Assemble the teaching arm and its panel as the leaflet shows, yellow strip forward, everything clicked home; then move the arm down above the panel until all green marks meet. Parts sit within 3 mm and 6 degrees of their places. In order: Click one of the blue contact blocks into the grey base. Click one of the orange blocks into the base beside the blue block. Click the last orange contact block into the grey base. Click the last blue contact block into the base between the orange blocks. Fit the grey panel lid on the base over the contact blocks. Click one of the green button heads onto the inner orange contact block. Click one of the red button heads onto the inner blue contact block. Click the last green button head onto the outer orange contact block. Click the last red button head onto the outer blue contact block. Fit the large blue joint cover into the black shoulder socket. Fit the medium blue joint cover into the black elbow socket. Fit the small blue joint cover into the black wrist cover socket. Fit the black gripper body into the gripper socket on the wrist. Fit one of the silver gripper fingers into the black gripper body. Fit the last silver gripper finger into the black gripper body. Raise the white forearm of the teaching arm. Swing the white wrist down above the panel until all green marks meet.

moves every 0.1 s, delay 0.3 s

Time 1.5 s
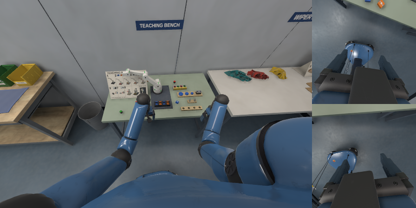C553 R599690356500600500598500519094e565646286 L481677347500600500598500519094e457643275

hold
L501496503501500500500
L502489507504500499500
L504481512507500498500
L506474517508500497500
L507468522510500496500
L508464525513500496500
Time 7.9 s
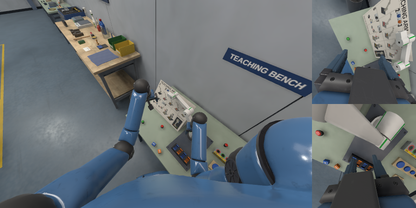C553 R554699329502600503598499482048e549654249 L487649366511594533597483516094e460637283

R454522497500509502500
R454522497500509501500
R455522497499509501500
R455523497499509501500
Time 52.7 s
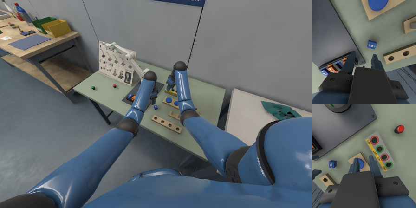C553 R531656408482597517570500572031e545623321 L495668377500600501538501408049e468617302

R522497506501488500500 L501500499
R516498504500491500500
R510499501500495500500
hold
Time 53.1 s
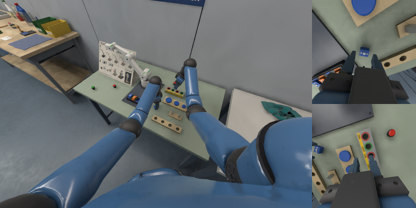C553 R542655411479597514553500585031e552618326 L497671376500600500536500407049e469617301

R500500500500499500500
hold
R500499500
L500503500
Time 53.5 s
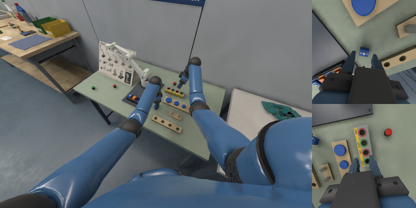C553 R545655411477597512547500588031e554616327 L498671376500600500536500407049e469617301

L500510500
L500514500500499500500
L500513500
L500509500
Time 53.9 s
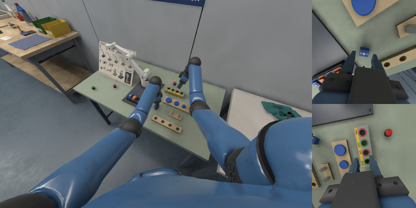C553 R545655412477597512547500588031e554616327 L498673376500600500536500407049e469617301

hold
hold
hold
L500500499500500500460
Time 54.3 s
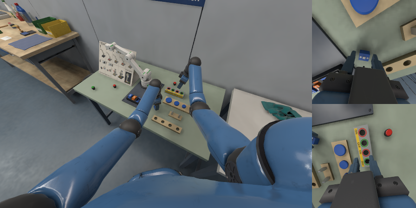C553 R545655412477597512547500588031e554616327 L498677376500600500536500407049e469617301

L500500499500500500460
L500499500500500500460
hold
hold
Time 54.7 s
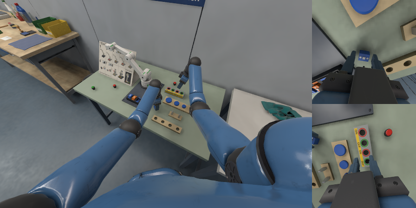C553 R545655412477597512547500588031e554616327 L498677376500600500536500407049e469617301

L500500500500500500466
hold
hold
L500495500
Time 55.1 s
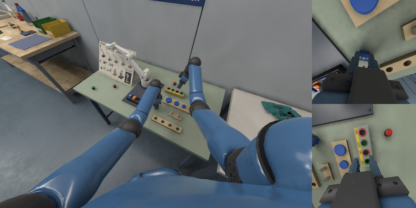C553 R545655412477597512547500588031e554616327 L498677376500600500536500407029e469617302

L500487500
L500480499
L500477499
L499480500500502500500
L496487502500505500500
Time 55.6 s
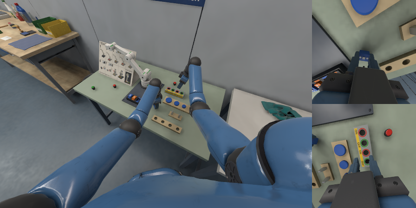C553 R545655411477597512547500588031e554616327 L498673376500600500536500407029e469617301

L491491504499509500500
L486491507499513500500
L481491509500515500500
L477490510500516500500
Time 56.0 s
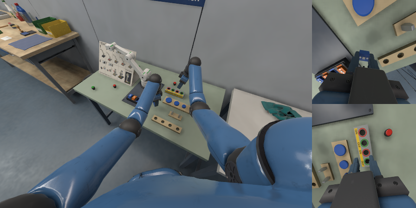C553 R545655412477597512547500588031e554616327 L496665377500600500529500404029e468616303

L474490511500517500500
L473491511500518500500
L472492510500517500500
L472493511501517500500
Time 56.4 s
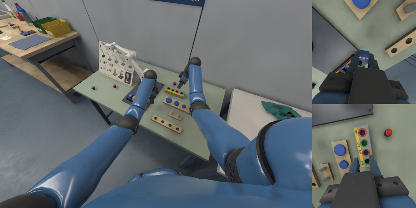C553 R545655412477597512547500588031e554616327 L487662381500600499508499400029e464613306

L472494511501517501500
L472496510500517501500
L475498508500516500500
L479499507501515500500
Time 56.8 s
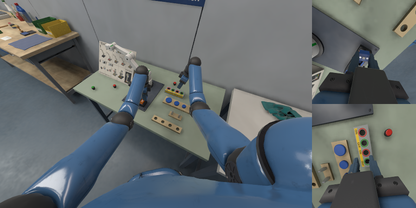C553 R545655412477597512547500588031e554616327 L473658387500600500477500403029e458610309

L484501505501512500500
L491502502500509500500
L496501501500506500500
hold
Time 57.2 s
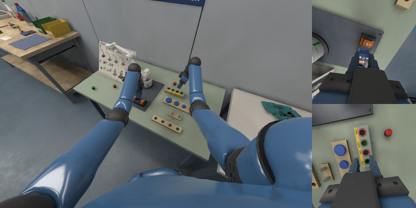C553 R545655412477597512547500588031e554616327 L464658390500600500456500410029e454609311

L500500500
hold
hold
L500506499
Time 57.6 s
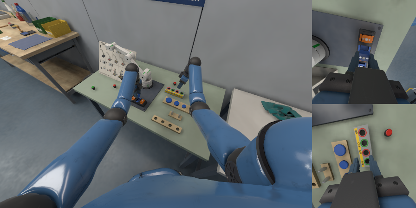C553 R545655412477597512547500588031e554616327 L463659390500600500451500413029e453608311

L500512499
L500515499500499500500
L500515499
L500513499
L500509500
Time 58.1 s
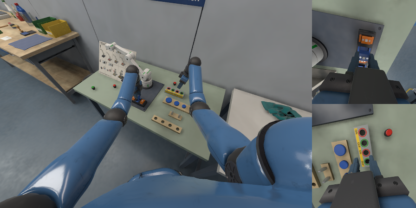C553 R545655412477597512547500588031e554616327 L463663390500600500452500413029e453609311

L500508500
L500508500
L500508500
L500508500
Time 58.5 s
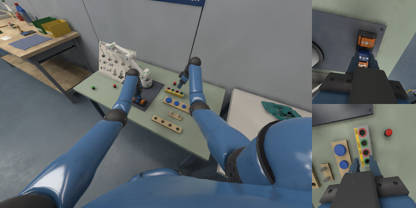C553 R545655412477597512547500588031e554616327 L463668390500600500452500412029e453609310

L500504500
hold
hold
L500504499500500500510
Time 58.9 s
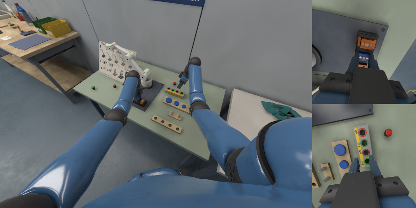C553 R545655412477597512547500588031e554616327 L463671390500600500452500412029e453609311

L500504499500500500509
hold
hold
R499501501500500500540 L500500500
R497507503500500500540 L500494500
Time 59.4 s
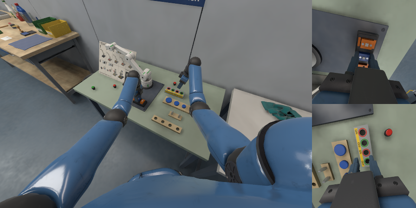C553 R545655412477597512547500588031e554616327 L463671390500600500452500412039e453609311

R496514505500500500540 L500485500
R494520506500500500540 L500477501
R492523507501500500535 L500472500
R493520506 L500469500
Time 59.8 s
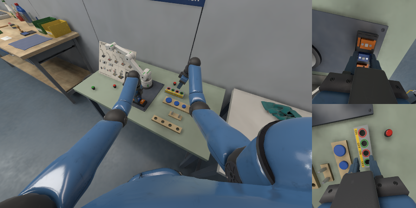C553 R545657412477597512547500588032e553616327 L463669390500600500452500412038e453610310

R496514504 L500469500
R498507502 L500475499
L500483499
L500491500
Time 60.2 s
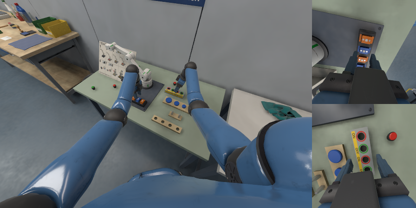C553 R542666415477597512547500588074e552614328 L463657390500600500452500412038e453608311

L500496500
hold
hold
R498507500499500500500
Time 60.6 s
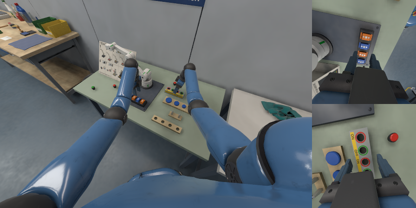C553 R541668416477597513547499588074e552614328 L463650390500600500452500412038e453607312

R496515500
R495516500
R496515501
R497513501
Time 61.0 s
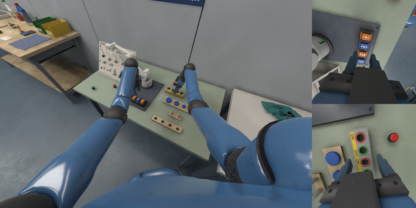C553 R541670416477597512547500588074e551614329 L463650390500600500452500412038e453607312

R497511501
R498506501
hold
hold
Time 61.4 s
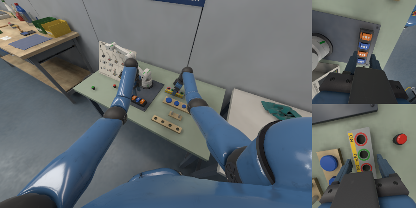C553 R539677416477597512547500588074e551612330 L463650390500600500452500412038e453607312

R500500499
hold
R500500500500500500460
R500499500500500500460
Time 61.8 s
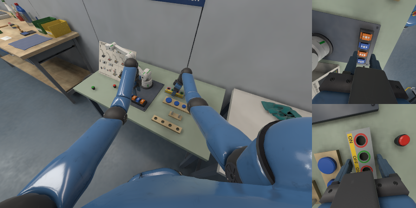C553 R539678416477597512547500588074e550612330 L463650390500600500452500412038e453607312

R500499500500500500460
hold
hold
R501500499500500500460
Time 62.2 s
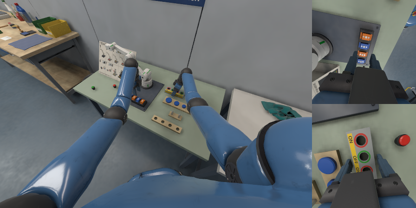C553 R538678416477597512547500588074e550612330 L463650390500600500452500412038e453607312

R501500499500500500490
R500500500500500500490
R500495500500500500490 L496497501500499500500
R500486500 L489493503501498500500
